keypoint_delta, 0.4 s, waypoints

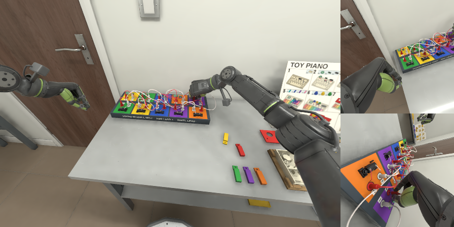R 129 401 570, -4 83 56, -100 -2 -5, 1, tips 15 35 124, 16 57 125, 7 45 64, -10 43 57, -22 41 52. L -336 322 400, 39 92 -1, -4 1 -100, 0, tips 14 -39 123, 18 -50 125, 6 -44 69, -10 -41 61, -21 -40 55. Base. Head 6 42. Camera 466, 0 67 74, 100 0 0

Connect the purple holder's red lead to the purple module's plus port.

R500503500496500500505500500t501507498i501493498m500500500r500500500l501500499 L500500500t500496499i500499500m500500499r500500499l500500500
